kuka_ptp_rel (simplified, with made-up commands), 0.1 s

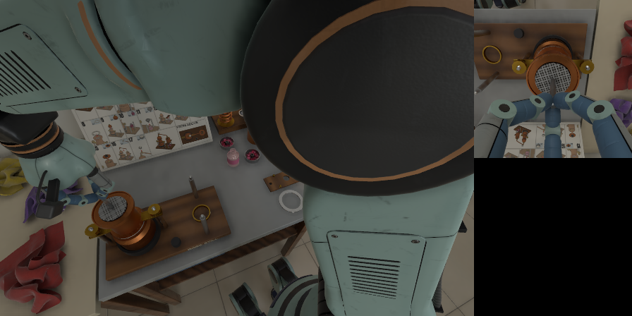R joints -42 9 89 -9 73 -6, 360 298 264, 4 0 -100, 64 76 3, 2, tips 0 -9 146, 8 4 146, -8 4 147. Torso joints 184. Base. Camera 43 170 627, 53 -33 -78, -52 -85 0

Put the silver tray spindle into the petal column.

PTP_REL {A1 0.04, A2 0.12, A3 0.18, A4 -0.01, A5 -0.28, A6 0.01}
GRIP(6.6)
